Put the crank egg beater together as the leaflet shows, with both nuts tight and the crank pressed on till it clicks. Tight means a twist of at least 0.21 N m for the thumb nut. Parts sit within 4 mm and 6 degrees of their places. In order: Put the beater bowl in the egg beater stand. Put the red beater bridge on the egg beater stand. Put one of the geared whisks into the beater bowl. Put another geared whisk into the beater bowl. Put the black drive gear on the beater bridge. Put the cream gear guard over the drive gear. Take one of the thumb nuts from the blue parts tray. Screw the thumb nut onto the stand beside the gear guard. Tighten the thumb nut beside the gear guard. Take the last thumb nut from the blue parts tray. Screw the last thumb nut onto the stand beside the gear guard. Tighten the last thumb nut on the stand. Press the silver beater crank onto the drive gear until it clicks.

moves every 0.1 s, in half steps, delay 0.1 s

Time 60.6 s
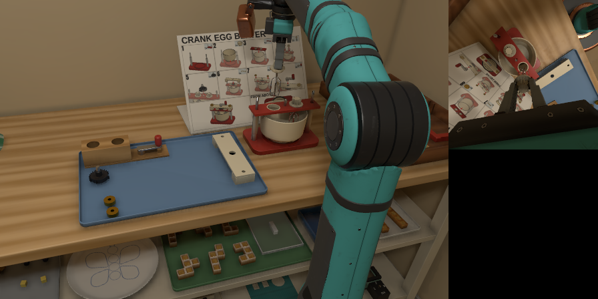C534 R540605503500600500487500401026

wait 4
R499498497
R497498496
hold
hold
R499498497
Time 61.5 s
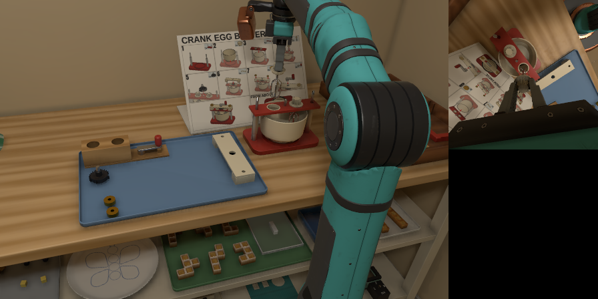C534 R539606503500600500487500401026

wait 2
R501512498
R501528498
R501548498
R499562497
R499572497
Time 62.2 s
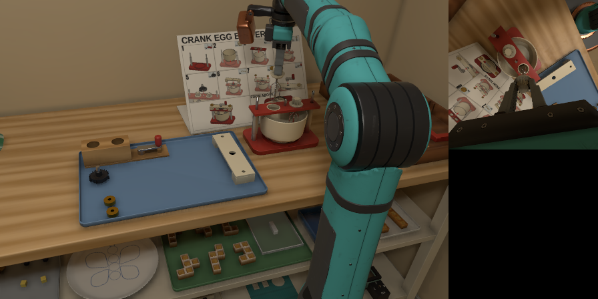C534 R539612503500600500487500401026

R499580497
R501580498
R501576498
R501566498
R499556497
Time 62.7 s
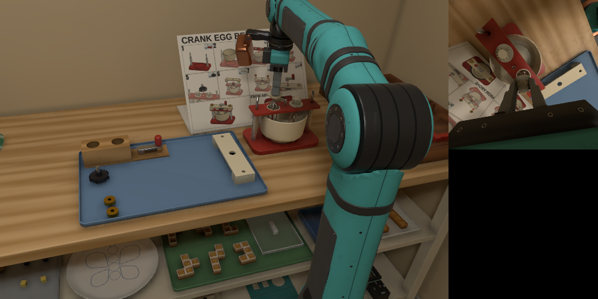C534 R539629503500600500487500401026

R499540497
R499524497
R501512498
R501504498
hold
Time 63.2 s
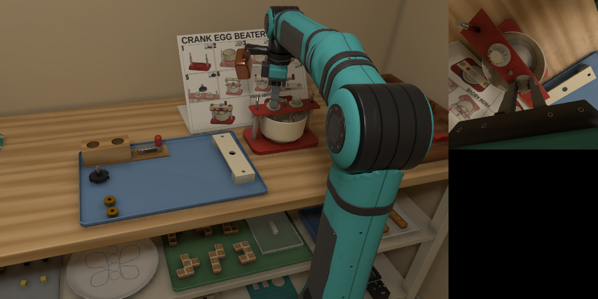C534 R539635503500600500487500401026

hold
R499500497500500500510
R499500497500500500509
hold
hold
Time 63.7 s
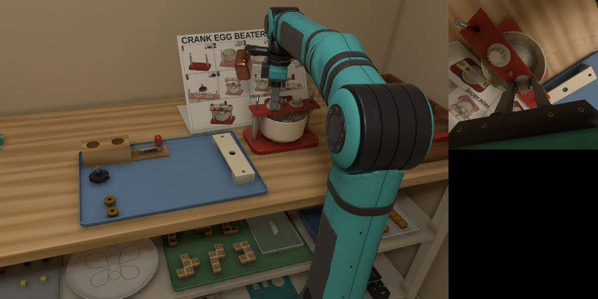C534 R539635503500600500487500401035

R501492498
R501480498
R497464496
R492448494
R475436487
R452432476
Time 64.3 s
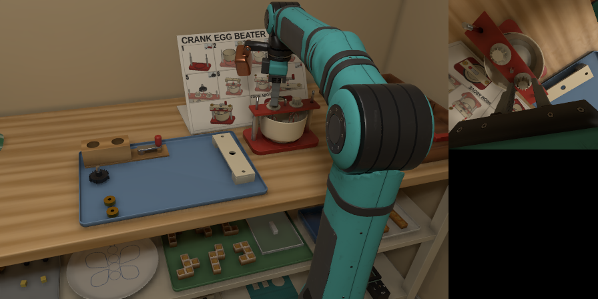C534 R539629503500600500487500401035

R421438462
R392448448
R372464438
R361480434
R355496432
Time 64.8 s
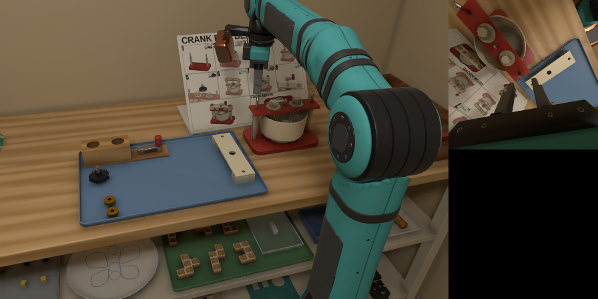C534 R520619494501600500487501401035

R354510431
R352520430499500502497
R352530430
R352538430
R352546430
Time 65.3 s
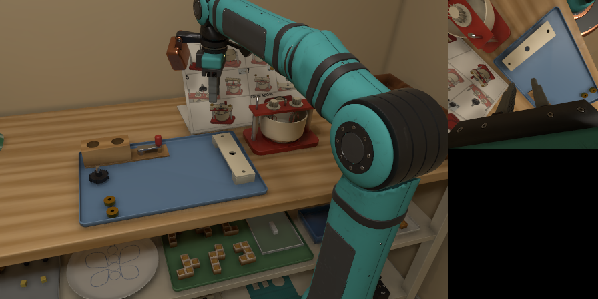C534 R487622479501600500487501401032

R354552429
R352556430
R354558431
R352560430
R354560431
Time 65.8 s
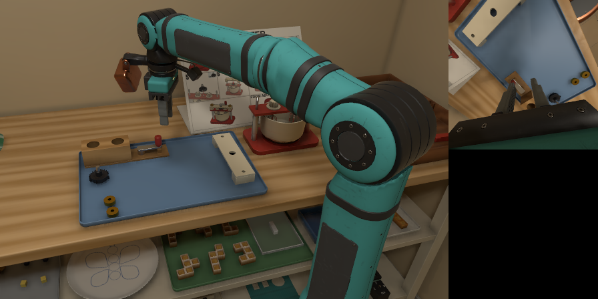C534 R457634466501600500487500401032

R355560432
R364558436
R378552441
R400546450
R425542462
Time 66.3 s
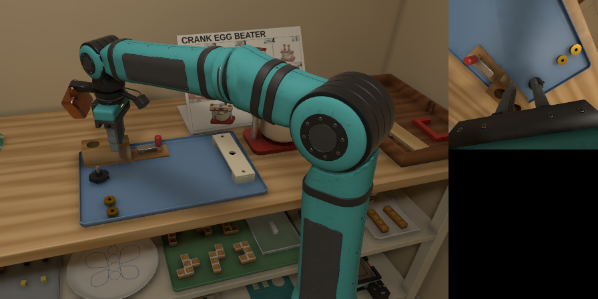C534 R432644454501600500487501401032

R450534475
R473526486
R487516494
R497506496
hold
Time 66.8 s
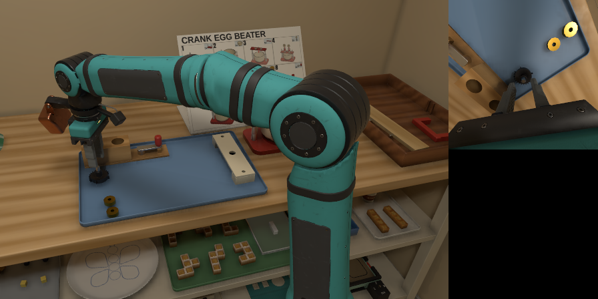C534 R423650450501600500487500401032

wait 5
R504498500
hold
hold
hold
R504496497
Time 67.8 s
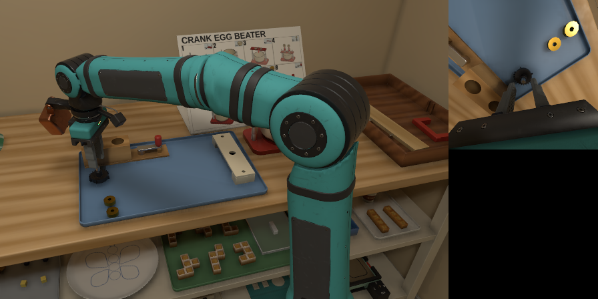C534 R423651450500600500487500401032

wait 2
R503506499
R501518498
R500530500
R498536499
R501536498
R501532498
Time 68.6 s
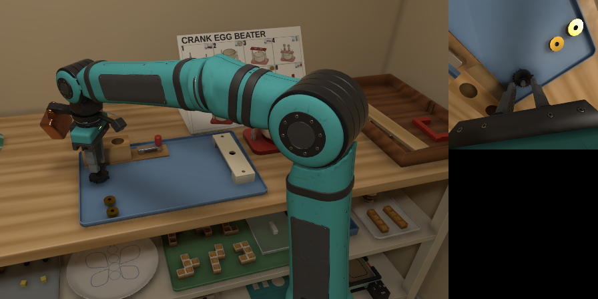C534 R423656450500600500487500401032

R503522499
R503512499
hold
hold
hold
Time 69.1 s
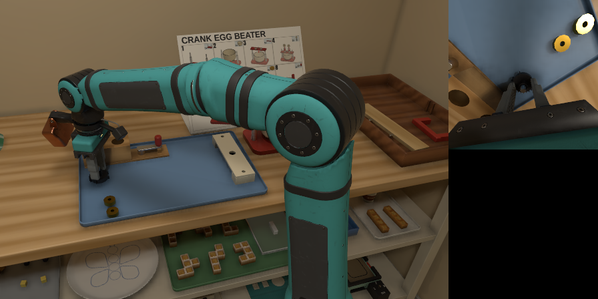C534 R423660450500600500487500401032

R501498498500500500468
hold
hold
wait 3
R506488501
R516478504
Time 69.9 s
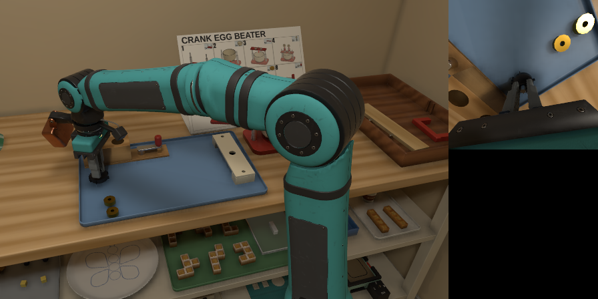C534 R423659450500600500487500401016

R538464514
R563454525
R594444541
R618438550
R635432557
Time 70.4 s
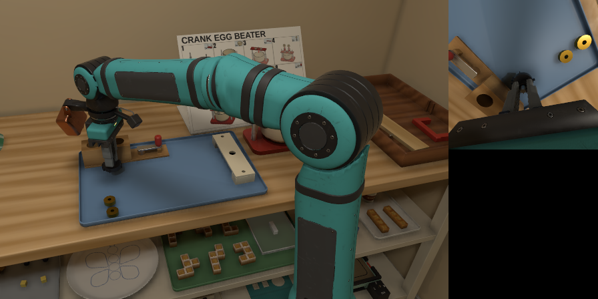C534 R436651456500600500487500401016

R642428560
R646426562
R647424563
R647422563
R647422563
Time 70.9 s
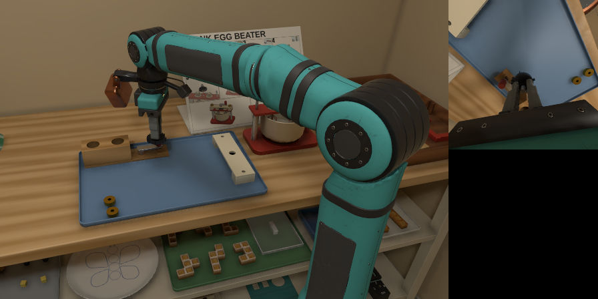C534 R468635470499600500487499401016

R647424563
R647426563
R647432563
R647436563
R647444563
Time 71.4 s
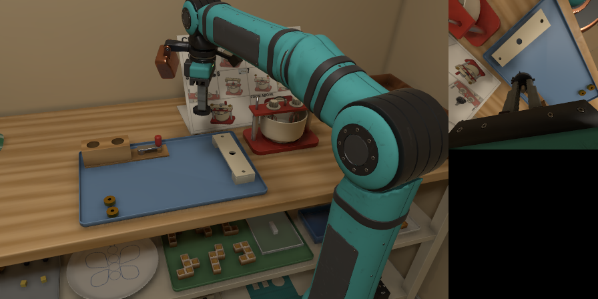C534 R498621483499600500487500401016

R647450563
R646462565
R646474565
R645488564
R641502562
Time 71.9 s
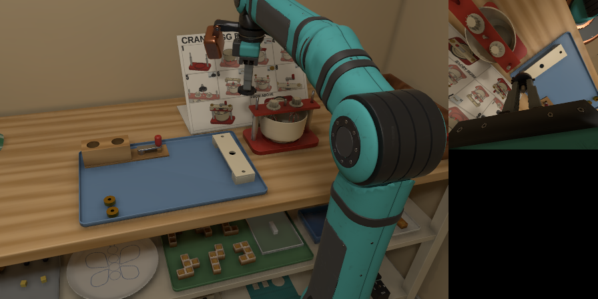C534 R524615495499600500487500401016

R629516556
R613530548
R587538537
R563540525
R538534514
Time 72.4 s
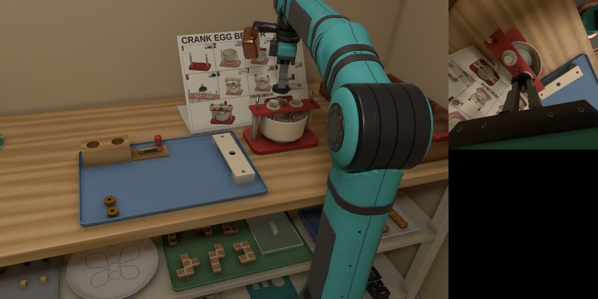C534 R546621504500600500487500401016

R519524507
hold
hold
R500500500
hold
hold
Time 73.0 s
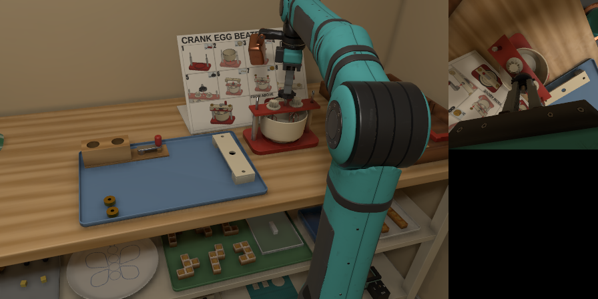C534 R548624506500600500487500401016

hold
hold
hold
hold
R497498496
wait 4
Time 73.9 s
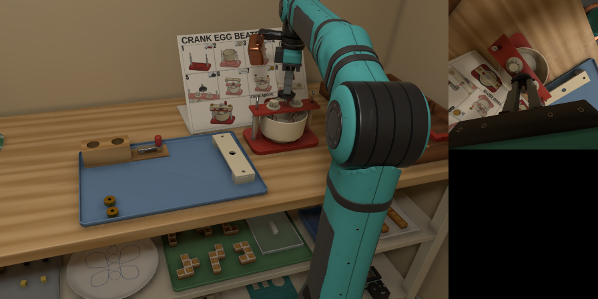C534 R548625506500600500487500401016

hold
R499500497
R499504497
R499508497
R501512498
R501512498
R501512498
